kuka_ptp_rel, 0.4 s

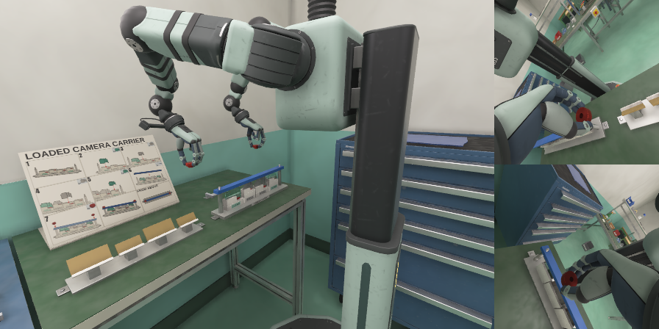R joints 126 -19 -14 99 -31 -64 -172, 395 -197 206, -1 0 -100, -97 -25 1, 24, tips 13 19 105, 20 56 106, 6 56 105, -8 36 48. L joints 110 21 51 88 69 -57 164, 403 157 210, -2 0 -100, 97 25 -2, 24, tips 13 -19 105, 20 -55 106, 6 -56 106, -8 -36 48. Torso joints 817. Base. Camera -185 650 391, 58 -78 -25, -81 -59 -4

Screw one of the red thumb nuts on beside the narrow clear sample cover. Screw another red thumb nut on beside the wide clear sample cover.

R: PTP_REL {A1 -0.98, A2 0.43, A3 1.04, A4 -2.31, A5 0.27, A6 -1.61, A7 1.40}
R: GRIP(8.9)
L: PTP_REL {A1 -0.29, A2 -0.81, A3 -1.91, A4 -2.35, A5 -0.03, A6 -1.42, A7 -2.49}
L: GRIP(8.8)
L: SET_thumb({thumb_x 1.5, thumb_y 0.0, thumb_z -0.7})
SET_base({forward -48.3, left -46.9, turn_left -5.49})
